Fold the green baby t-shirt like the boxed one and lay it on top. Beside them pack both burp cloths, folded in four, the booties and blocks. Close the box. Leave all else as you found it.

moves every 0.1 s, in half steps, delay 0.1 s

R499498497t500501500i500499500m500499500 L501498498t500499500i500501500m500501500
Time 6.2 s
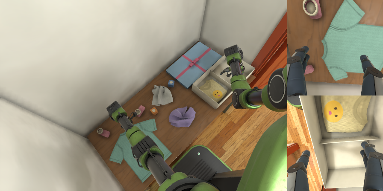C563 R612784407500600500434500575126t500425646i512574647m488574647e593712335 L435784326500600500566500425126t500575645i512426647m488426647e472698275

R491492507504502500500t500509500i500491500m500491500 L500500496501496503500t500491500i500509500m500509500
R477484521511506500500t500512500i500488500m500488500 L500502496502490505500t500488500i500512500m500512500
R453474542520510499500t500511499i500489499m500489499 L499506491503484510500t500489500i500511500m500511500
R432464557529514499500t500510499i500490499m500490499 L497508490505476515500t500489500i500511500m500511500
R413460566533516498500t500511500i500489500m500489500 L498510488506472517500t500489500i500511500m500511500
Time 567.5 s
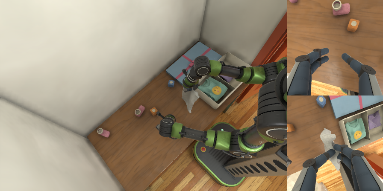C563 R536742371516598514588480544000t500492644i512504646m488503646e627701359 L487777328465592515567514573032t500525646i512476647m488476646e576704281

hold
hold
hold
hold
hold
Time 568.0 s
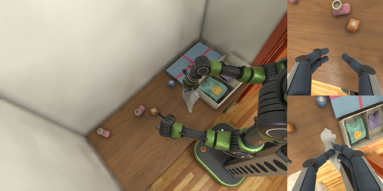C563 R536742371516598514588480544000t500492644i512504646m488503646e627701359 L487777328465592515567514573032t500525646i512476647m488476646e576704281

hold
hold
hold
hold
hold
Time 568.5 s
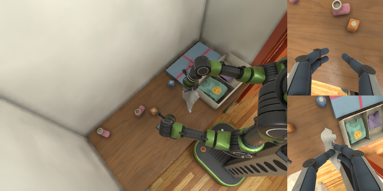C563 R536742371516598514588480544000t500492644i512504646m488503646e627701359 L487777328465592515567514573032t500525646i512476647m488476646e576704281

hold
hold
R511486504499504502500
R522474510499510502500
R534458517500516504500
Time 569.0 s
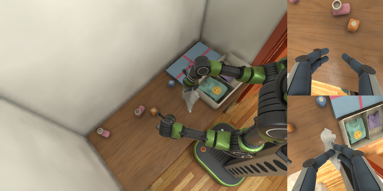C563 R536742371516598514588480543000t500492644i512504646m488503646e627701359 L487777328465592515567514573032t500525646i512476647m488476646e576704281

R545448523500518506500
R551444528500520506500
R557444530500522506500
R561448532500524506500
R563454532500526506500
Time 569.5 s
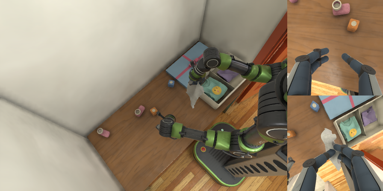C563 R546730377513599511594484530000t500492644i512504646m488503646e636703359 L487777328465592515567514573032t500525646i512476647m488476646e576704281

R567464536498526506500
R571474538496528505500
R572482540495528502500
R572488540496530500500
R572490540494530500500
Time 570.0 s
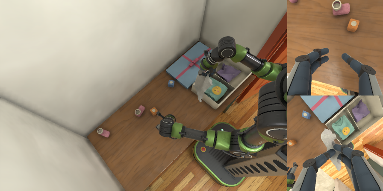C563 R558724384510599507599489512000t500492644i512504646m488503646e644704358 L487777328465592515567514573032t500525646i512476647m488476646e576704281

R574492541494530500500
R574494541494528500500
R574494541494528500500
R574494541494528500500
R575496539494528500500
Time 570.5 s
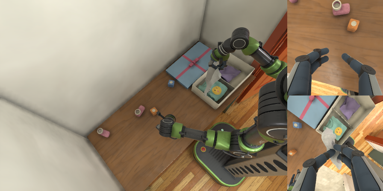C563 R574723393511599500599489491000t500492644i512504646m488503645e653705355 L487777328465592515567514573032t500525646i512476647m488476646e575704281

R575496539494528500500
R575496539494528500500
R575498539494528500500
R574498537494528498500
R574500537497526497500
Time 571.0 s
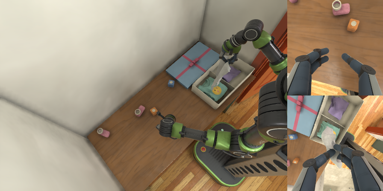C563 R590722401509599492595489471000t500492644i512504646m488503645e659704350 L487777328465592515567514572032t500525646i512476647m488476646e575704281

R574500537498524493500
R576500537499522491500
R576500536497522490500
R576502536497522490500
R574502535497522490500
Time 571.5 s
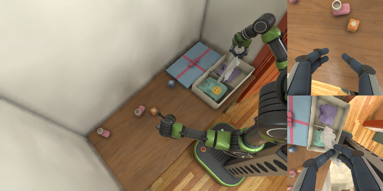C563 R605722409512599488588484455000t500492644i512504646m488503645e659704346 L487777328465592515567514572032t500525646i512476647m488476646e575704281

R574504535499522491500
R575504533499524491500
R576506531498526489500
R575510529498528489500
R568524524499524491500
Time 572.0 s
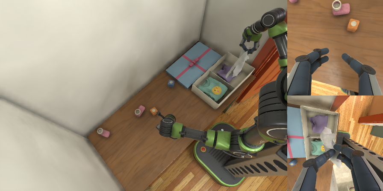C563 R621723417515597483577478441000t500492644i512504646m488503645e657704345 L487777328465592515567514572032t500525646i512476647m488476646e575704281

R558542516500518494500
R543560506501512496500
R529572498501508496500
R519572494
R512568492503502499500
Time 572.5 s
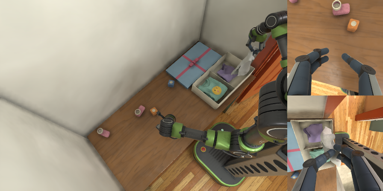C563 R633733420517597480568474431000t500492644i512504646m488503645e657703341 L487777328465592515567514572032t500525646i512476647m488476646e575704281

R507554494
R504542495
R503524497
hold
hold
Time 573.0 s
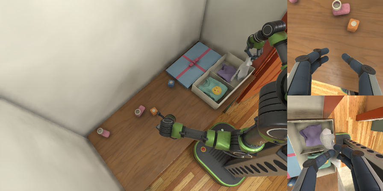C563 R634744419518597481567474430000t500492644i512504646m488503645e658702336 L487777328465592515567514573032t500525646i512476647m488476646e575704281

hold
hold
hold
hold
hold
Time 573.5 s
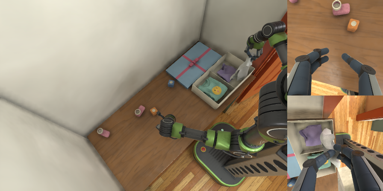C563 R634744419517597481567474430000t500492644i512504646m488503645e658702336 L487777328465592515567514573032t500525646i512476647m488476646e575704281

hold
hold
hold
hold
hold
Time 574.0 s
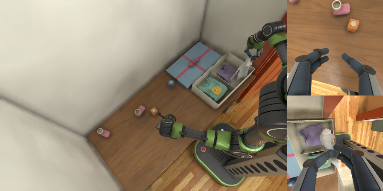C563 R634744419517597481567474430000t500492644i512504646m488503645e658702336 L487777328465592515567514573032t500525646i512476647m488476646e575704281

hold
hold
hold
R501508498
R500518500
R499530502
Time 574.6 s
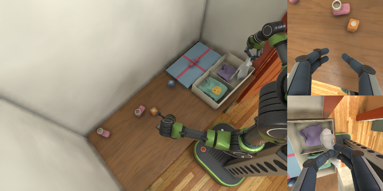C563 R634745419517597481567474430000t500492644i512504646m488503645e658702336 L487777328465592515567514573032t500525646i512476647m488476646e575704281

R495538507
R489536513
R481530521
R475522527
R473518532
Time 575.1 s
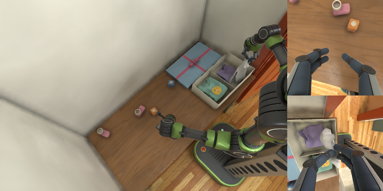C563 R632752421518597481567474430000t500492644i512504646m488503645e658703337 L487777328465592515567514573032t500525646i512476647m488476646e575704281

R472516534
R470516534
R471516532
R472516530
R472516530
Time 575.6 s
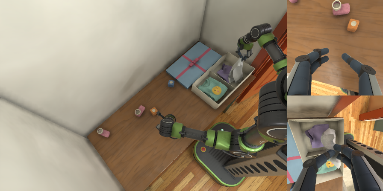C563 R626756429518597481567474430000t500492644i512504646m488503645e656704346 L487777328465592515567514572032t500525646i512476647m488476646e575704281

R473516531
R474516529
R477514526
R481510523
R487508517
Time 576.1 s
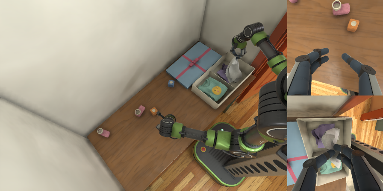C563 R620759435518597481567474430000t500492644i512504646m488503645e653704353 L487777328465592515567514572032t500525646i512476647m488476646e575704281

R492504510
hold
hold
hold
hold
hold
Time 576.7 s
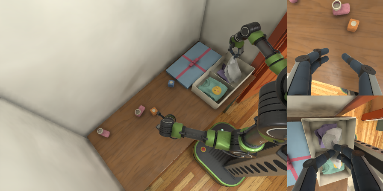C563 R618761438517597481567474430000t500492644i512504646m488503645e652705356 L487777328465592515567514573032t500525646i512476647m488476646e576704281

R501500496
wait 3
R496506505
R489516513
R481528521501500503500
R477538526
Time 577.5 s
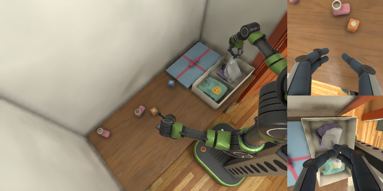C563 R617762438518597481567474430000t500492644i512504646m488503645e652704357 L487777328465592515567514573032t500525646i512476647m488476646e576704281

R477544527503500503500
R477548526505500504500
R481548521
R485546516505500504500
R489538511
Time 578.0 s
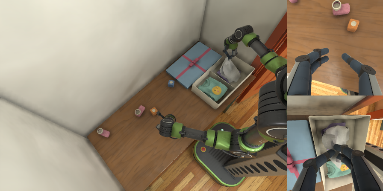C563 R612771444516597483567477430000t500492644i512504646m488503645e650704362 L487777328465592515567514572032t500525646i512476647m488476646e576704281

R493528506
R497518503
R500508500502500501500
hold
hold
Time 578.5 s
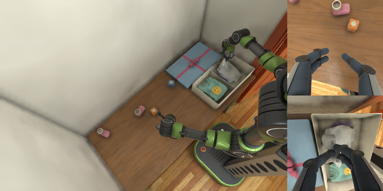C563 R610777446514598484568479430000t500492644i512504646m488503645e649704364 L487777328465592515567514572032t500525646i512476647m488476646e576704281

hold
hold
R508502490
R515506482
R524512471
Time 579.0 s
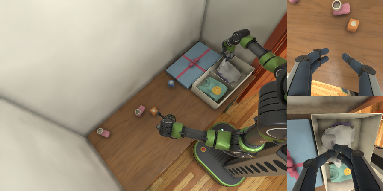C563 R611778445514598485568479429000t500492644i512504646m488503645e649704364 L487777328465592515567514572032t500525646i512476647m488476646e576704281

R528518466
R532522461
R535524460
R535526460
R533530463
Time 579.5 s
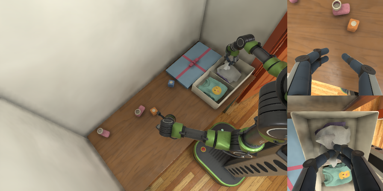C563 R617782438514598485568479429000t500492644i512504646m488503645e652704357 L487777328465592515567514573032t500525646i512476647m488476646e576704281

R531534465
R528536466
R527540468
R526542471
R523542474
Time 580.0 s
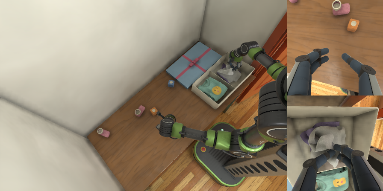C563 R623790431514598485568479429000t500492644i512504646m488503645e654704350 L487777328465592515567514573032t500525646i512476647m488476646e575704281

R517540479
R513532483
R509526488
hold
R503506497
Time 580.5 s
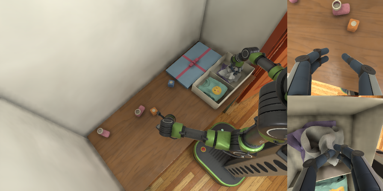C563 R626798427514598484568479429000t500492644i512504646m488503645e655704348 L487777328465592515567514572032t500525646i512476647m488476646e575704281

hold
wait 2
R507500494
R513502488498500499500
R516506485
R516510485496500499500
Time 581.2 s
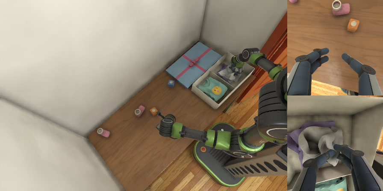C563 R628798426515598484568478430000t500492644i512504646m488503645e655704348 L487777328465592515567514572032t500525646i512476647m488476646e575704281

R512514490497500497500
R507518492497500497500
R503514497
hold
hold
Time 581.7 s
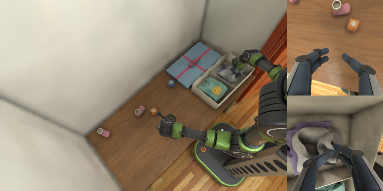C563 R629801424516597482567476430000t500492644i512504646m488503645e655704348 L487777328465592515567514573032t500525646i512476647m488476646e575704281

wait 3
R503490497497500497500
R506480496494500493500
R504476495492500493500
R503480497492502493500
R499494502496502499500
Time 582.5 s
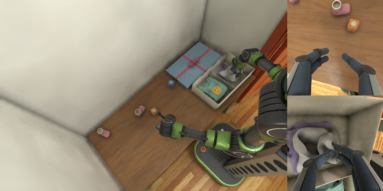C563 R630799424519596480567472431000t500492644i512504646m488503645e655704348 L487777328465592515567514572032t500525646i512476647m488476646e575704281

R496508505503500503500
R493520506508500507500
R496524505512500509500
R499518504510500508500
hold
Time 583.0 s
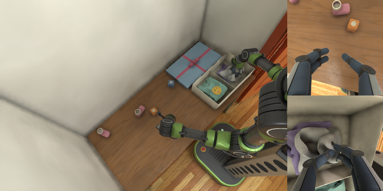C563 R629801425517597481567475430000t500492644i512504646m488503645e655704349 L487777328465592515567514572032t500525646i512476647m488476646e575704281

hold
hold
R501498496t500520489m500485492
R504498495501500503500t500512493i500492495m500493496
R505498493t500496499i500507499m500509500
R507498492t500484502i500518501m500517501
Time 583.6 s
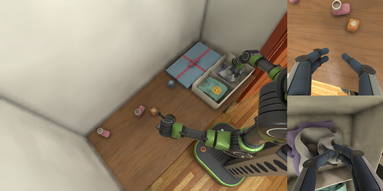C563 R629802425515598484567478429000t500492644i512505646m488503645e655704348 L487777328465592515567514572032t500525646i512476647m488476646e575704281

R507498492502500501500t500481502i500520501m500521501
R507498492t500486502i500514501
R505492493t500494500i500506500m500507500
R503484497t500499500
R500474500502500501500
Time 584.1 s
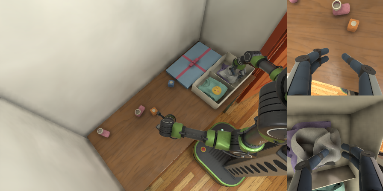C563 R630802424514598485568479429032t500475646i512524647m488524646e655704346 L487777328465592515567514573032t500525646i512476647m488476646e575704281

R497464501503500503500
R493450502504500506500
R489440502508500507500
R481430506510500508500
R476430506511500511500
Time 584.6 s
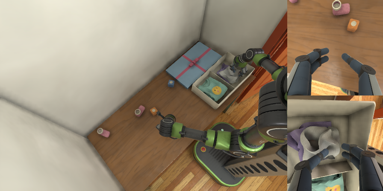C563 R629793424511599487568483429032t500475645i512524646m488524646e656703342 L487777328465592515567514572032t500525646i512476647m488476646e575704281

R478440507510500508500
R483456504506500507500
R490474503
hold
hold
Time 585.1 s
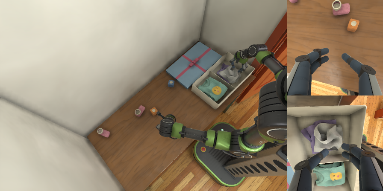C563 R624782426506600493569491428032t500475645i512524646m488524646e658703337 L487777328465592515567514573032t500525646i512476647m488476646e575704281

hold
R496504500504500501500t500504500i500496500m500497500
R487510499506500500500t500512500i500488500m500489500
R479518498509500499500
R474522496511500500500t500503499i500498499m500499500
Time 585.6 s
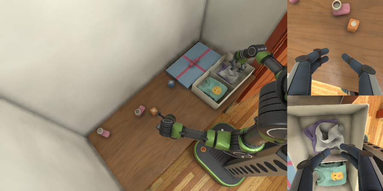C563 R623782426506600495569493428019t500482646i512518647m488518646e659703337 L487777328465592515567514572032t500525646i512476647m488476646e575704281

R474528496513500501500t500510496i500492497m500493498
R475532499515500499500t500502500i500499500m500499500
R480536501513498499500t500509497i500493498m500493498
R484536502512498496500t500513494i500489496m500489496
R488538504510500495500t500497501i500500501m500499501
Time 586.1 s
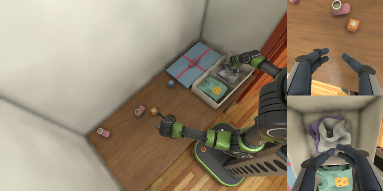C563 R617789426507600505569498428002t500492643i512510645m488511645e661703338 L487777328465592515567514573032t500525646i512476647m488476646e575704281

R490540503508500495500t500498502i500501501m500501501
R492540503509500493500t500491505i500505503m500505503
R497538503507500492500t500495502
R506530511i500503501
R521520519503500497500
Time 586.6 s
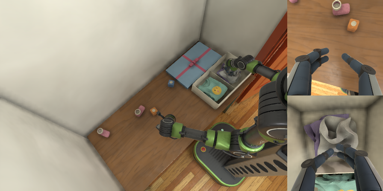C563 R616798428512599511569499428007t500488645i512511646m488512646e660703342 L487777328465592515567514572032t500525646i512476647m488476646e575704281

R529512524
R533506525
R533506525
R533508525
R532510523
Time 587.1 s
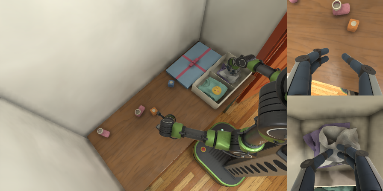C563 R621800433513598512569499428008t500487645i512512646m488512647e658704344 L487777328465592515567514572032t500525646i512476647m488476646e575704281

R529510520
R524506516
R519506512
hold
hold
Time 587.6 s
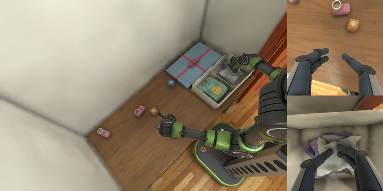C563 R627802437513598512569499428008t500487645i512512646m488512647e656704347 L487777328465592515567514572032t500525646i512476647m488476646e575704281

hold
hold
R504506500
R508512501
R509518504
R509518504
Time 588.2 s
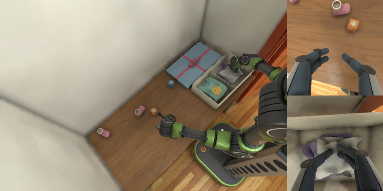C563 R628804437513598512569499428008t500487645i512512646m488512647e655704348 L487777328465592515567514572032t500525646i512476647m488476646e575704281

R507512503
hold
hold
hold
R501482498
R499462497
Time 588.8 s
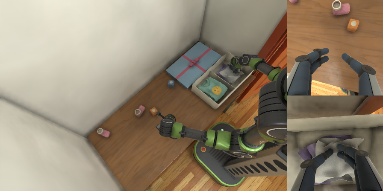C563 R629806438513598512569499428008t500487645i512512646m488512647e654704349 L487777328465592515567514572032t500525646i512476647m488476646e575704281

R494436493499498502500
R492420488499496504500
R484412485498492510500
R477410483497490514500
R467414479495488518500
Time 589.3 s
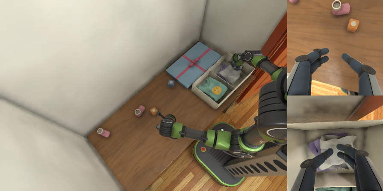C563 R627793437511599512571501429008t500487645i512512646m488512647e657703342 L487777328465592515567514572032t500525646i512476647m488476646e575704281

R459418478495486518500
R456428475495486518500
R455438477496488516500
R463452479498490512500
R470464484496494509500
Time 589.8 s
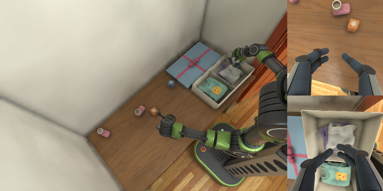C563 R618777432498600509576508436008t500487645i512512646m488512647e659702336 L487777328465592515567514573032t500525646i512476647m488476646e575704281

R482480491498496506500
R491490495
hold
hold
hold
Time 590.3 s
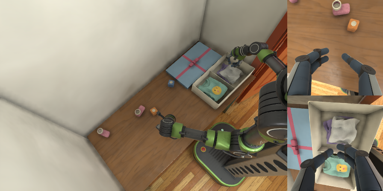C563 R614772430493599508578510438008t500487645i512512646m488512647e660702335 L487777328465592515567514572032t500525646i512476647m488476646e575704281

R482490491500496500500t500491500i500509500m500509500 L490492509500498500500t500508500i500492500m500491500
R459478484500490500500t500483500i500517500m500517500 L478484519501494498500t500516500i500483500m500483500
R428464475501484498500t500476500i500522500m500522500 L462474533503490499500t500517500i500483500m500482500
R406456466501478498500t500480500i500521500m500521500 L452470542503488497500i500488500m500488500
R392450463499476497500 L445466548505486498500
R388450462499476497500i500507500 L445464550505486498500
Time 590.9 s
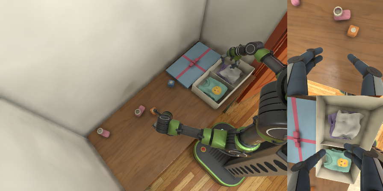C563 R601766426494600508584509446057t500462645i512536647m488536647e663703339 L481773334465593514563513576067t500543646i512459647m488458647e568704284

R386452463499476497500 L445462550505484498500
R385454465499474497500m500501500 L447462550505484498500
R384456467498474499500 L447460548503486497500
R384458468498474499500 L448460547503486497500
R381460470499474497500 L449460545503486497500
